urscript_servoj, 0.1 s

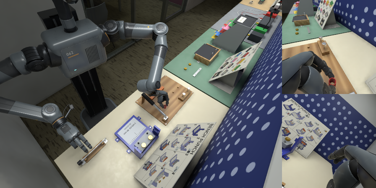R joints -18 88 -23 136 -27 -36 102, 479 -244 140, 49 8 -87, 86 13 50, 96, tips 17 -13 122, 29 106 123, 6 107 125, -13 40 67. L joints 73 69 -87 107 -132 86 -9, 558 277 83, 54 -6 -84, 11 -98 14, 4, tips 15 -32 123, 25 -60 125, 6 -44 69, -13 -40 61. Torso joints 673. Base. Camera 821 -183 874, -44 40 -80, 64 77 4
servoj([-0.3118, 1.5334, -0.4069, 2.3727, -0.4798, -0.6275, 1.7874]) # right
rq_move(0) # right
set_thumb([0.017, -0.013, 0.122]) # right
set_index([0.029, 0.106, 0.123]) # right
set_middle([0.006, 0.107, 0.125]) # right
set_ring([-0.013, 0.040, 0.067]) # right
servoj([1.2723, 1.2111, -1.5169, 1.8716, -2.2970, 1.5036, -0.1580]) # left
rq_move(245) # left
set_thumb([0.015, -0.032, 0.123]) # left
set_index([0.025, -0.060, 0.125]) # left
set_middle([0.006, -0.044, 0.069]) # left
set_ring([-0.013, -0.040, 0.061]) # left
set_torso([0.673])
set_base([0.000, 0.000, 0.0000])

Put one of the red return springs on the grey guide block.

servoj([-0.3103, 1.5328, -0.4077, 2.3709, -0.4787, -0.6259, 1.7873]) # right
set_index([0.029, 0.106, 0.124]) # right
servoj([1.3355, 1.1516, -1.4699, 1.8581, -2.2328, 1.6026, -0.1661]) # left
rq_move(255) # left
set_thumb([0.018, -0.040, 0.121]) # left
set_index([0.024, -0.051, 0.122]) # left
set_middle([0.006, -0.044, 0.066]) # left
set_ring([-0.013, -0.041, 0.058]) # left
set_base([0.000, 0.000, -0.0001])
